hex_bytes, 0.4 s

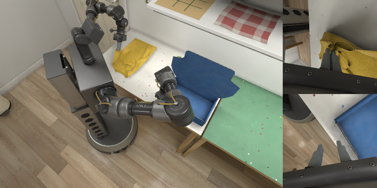R 131 924 497, 0 100 0, 84 0 55, 37. L -199 941 993, -19 83 -53, 54 54 64, 3. Base. Camera 1060, -1 86 51, 100 1 0

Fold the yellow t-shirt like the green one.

800800800800800800A9560B7F78267A59E166AFFF800800800
